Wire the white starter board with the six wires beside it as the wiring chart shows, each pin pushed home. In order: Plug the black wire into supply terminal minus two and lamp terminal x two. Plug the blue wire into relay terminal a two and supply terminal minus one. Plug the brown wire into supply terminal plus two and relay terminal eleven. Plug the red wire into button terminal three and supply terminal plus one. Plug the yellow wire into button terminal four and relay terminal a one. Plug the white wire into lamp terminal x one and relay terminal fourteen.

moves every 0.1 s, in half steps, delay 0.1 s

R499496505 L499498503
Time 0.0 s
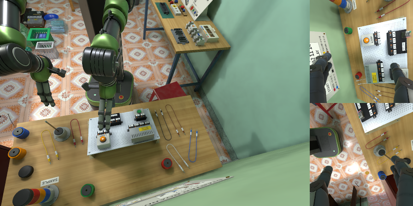C559 R413635340500600500498500400126t500425646i512574647m488574647e389552402 L473631312499588452502548588126t500575645i512426647m488426647e475569410

hold
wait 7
Rt500501500i500499500m500499500 L500498504t500499500i500501500m500501500
Rt500509500i500491500m500491500 L509504511500496500500t500491500i500509500m500509500
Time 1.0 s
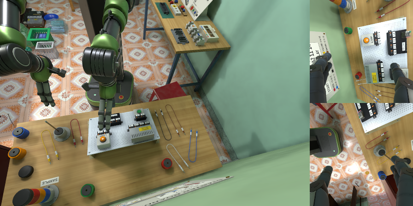C559 R413635340500600500498500400126t500425646i512574647m488574647e389551402 L473631312499588452502548588126t500575645i512426647m488426647e475569410

Rt500512500i500488500m500488500 L522514522503494501500t500488500i500512500m500512500
Rt500511500i500489500m500489500 L544530539506486499500t500489500i500511500m500511500
Rt500510499i500490499m500490499 L565544557509480499500t500489500i500511500m500511500
Rt500511500i500489500m500489500 L584554569511476498500t500489500i500511500m500511500
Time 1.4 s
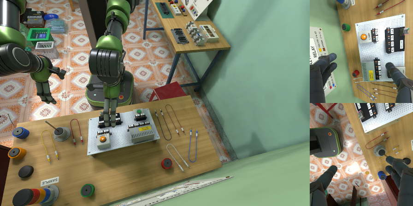C559 R413635340500600500498500400107t500437646i512561647m488561647e389551402 L477635316501589454498546589108t500563646i512438647m488438647e476570412

Rt500511500i500489500m500489500 L594560577513472499500t500489500i500511500m500511500
Rt500512500i500488500m500488500 L596562581513472499500t500489500i500511500m500511500
Rt500511500i500489500m500489500 L595562584513470499500t500489498i500511497m500511497
Rt500511500i500489500m500489500 L594562586512470500500t500489494i500511493m500511493
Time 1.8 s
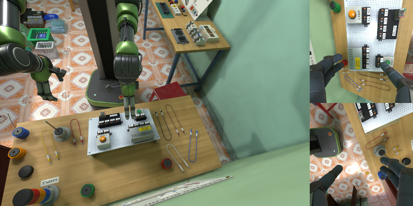C559 R413635340500600500498500400080t500451646i512548647m488548647e389551402 L493645328508592461484540590082t500550646i512451647m488451647e481575419

Rt500511500i500488500m500488500 L594558586511470498500t500488488i500512487m500512487
Rt500512500i500488500m500488500 L589554585511472498500t500488485i500512486m500512486
Rt500512500i500488500m500488500 L581550580511474498500t500489489i500511490m500511490
Rt500512500i500488500m500488500 L568542569509478499500t500489494i500511495m500511495
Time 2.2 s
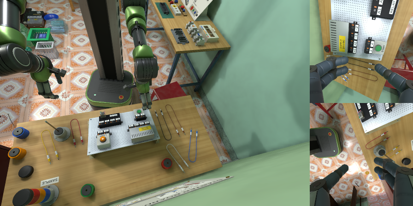C559 R413635340500600500498500400053t500464646i512535647m488535647e389551402 L509655341514594469470534589050t500534633i512468633m488468633e487580426

Rt500513500i500488500m500488500 L558534559508482498500t500490498i500510499m500510499
R496498505t500513500i500487500m500487500 L541522543506486499500t500487500i500512500m500512500
Rt500505499i500496499m500496499 L527514531t500497498i500502499m500502499
Rt500515494i500487496m500487496 L513508518502494499500t500490495i500507497m500507497
